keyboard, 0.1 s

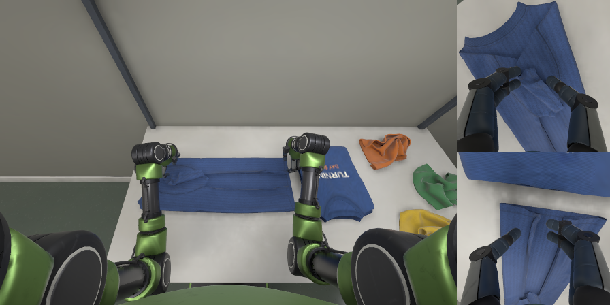R 268 736 412, 2 100 -6, 24 -6 -97, 41, tips 0 -30 145, 12 28 146, -12 28 146. L -259 726 386, -18 98 5, 52 6 85, 41, tips 0 29 145, 12 -28 147, -12 -29 146. Base. Head 0 57. Camera 1622, 0 84 54, 100 0 0

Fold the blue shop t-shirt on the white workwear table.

R> r4 L> a1 r7 w6 i1 e3 j2
